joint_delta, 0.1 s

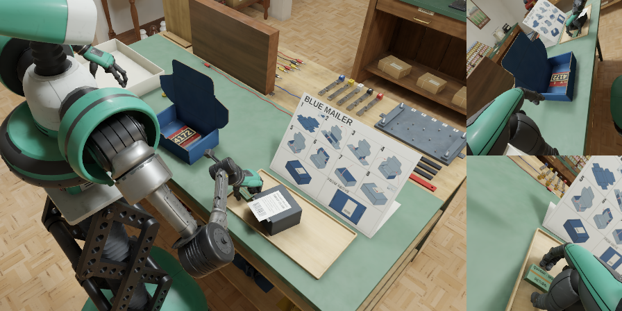R joints 8 49 -46 111 6 -59 64, 397 -207 840, -1 0 -100, 100 -9 -1, 48, tips 15 16 125, 23 78 125, 7 78 125, -10 40 66, -21 39 59. L joints 41 123 -74 128 140 -30 -72, 262 392 1041, 0 0 -100, -71 70 0, 96, tips 15 12 123, 24 -106 124, 6 -106 125, -10 -40 66, -22 -39 60. Torso joints 399. Base. Camera -191 -793 1847, 47 52 -71, 74 -67 0

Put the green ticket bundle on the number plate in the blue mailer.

R499499500495498504501501t500501500i500500500m500501500r500500500l500500500 L498499502500499500502500t500500500i500500500m500500500r500500501l500500500 B500500500
